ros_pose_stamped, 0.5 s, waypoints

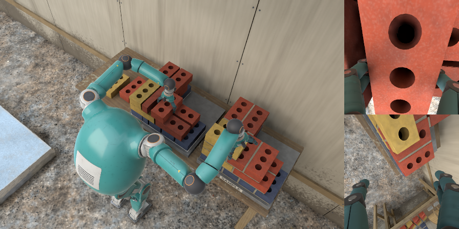R 308 -596 467, 26 -26 -93, 85 -39 35, 126, tips 0 -75 146, 12 74 147, -12 74 147. L 452 -16 207, 1 7 -100, 0 -100 -7, 97, tips 0 61 145, 12 -53 147, -12 -53 147. Base. Camera -493 -709 1704, 49 34 -80, 60 -80 4
right_pose: {position: {x: 0.3083, y: -0.5958, z: 0.4666}, orientation: {x: 0.833, y: 0.521, z: 0.044, w: 0.181}}
right_gripper: {position: 0.1261}
right_thumb: {thumb_x: 0.0000, thumb_y: -0.0749, thumb_z: 0.1456}
right_index: {index_x: 0.0115, index_y: 0.0736, index_z: 0.1467}
right_middle: {middle_x: -0.0115, middle_y: 0.0736, middle_z: 0.1467}
left_pose: {position: {x: 0.4516, y: -0.0160, z: 0.2067}, orientation: {x: -0.999, y: 0.003, z: -0.005, w: 0.037}}
left_gripper: {position: 0.0966}
left_thumb: {thumb_x: 0.0000, thumb_y: 0.0606, thumb_z: 0.1452}
left_index: {index_x: 0.0115, index_y: -0.0532, index_z: 0.1469}
left_middle: {middle_x: -0.0115, middle_y: -0.0530, middle_z: 0.1470}
base: {forward: 0.0000, left: 0.0000, turn_left: 0.000}

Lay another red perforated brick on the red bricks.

right_pose: {position: {x: 0.3081, y: -0.5957, z: 0.4666}, orientation: {x: 0.833, y: 0.521, z: 0.044, w: 0.181}}
left_pose: {position: {x: 0.4506, y: -0.0154, z: 0.2071}, orientation: {x: -0.999, y: 0.003, z: -0.003, w: 0.039}}
left_gripper: {position: 0.1081}
left_thumb: {thumb_x: 0.0000, thumb_y: 0.0666, thumb_z: 0.1450}
left_index: {index_x: 0.0115, index_y: -0.0609, index_z: 0.1469}
left_middle: {middle_x: -0.0115, middle_y: -0.0607, middle_z: 0.1469}
base: {forward: 0.0000, left: -0.0001, turn_left: 0.000}
